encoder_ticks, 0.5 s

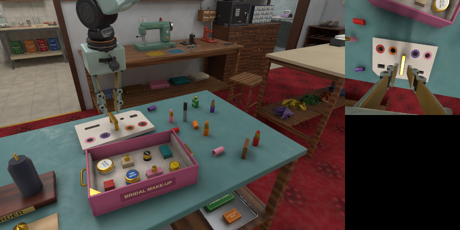R joints -35 72 45 -5 56 35, 951 623 107, 14 1 -99, -6 100 0, 34. Torso joints 235. Camera 228 739 478, 76 -41 -50, -47 -88 0
1645,2870,2561,1986,2683,2447,34,235

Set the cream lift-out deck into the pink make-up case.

1645,2878,2569,1983,2665,2449,29,235
